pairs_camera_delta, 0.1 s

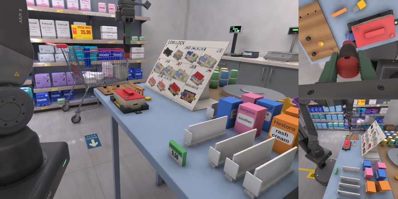R -95 -249 738, -2 94 33, 29 32 -90, 31. Base. Camera 266, 3 -94 -33

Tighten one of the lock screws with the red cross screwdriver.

position x=+1 y=+5 z=-13 rotation rx=+0.3 ry=-12.7 rz=-4.4 grip=-31 | base forward=+0 left=+0 turn_left=+0.0
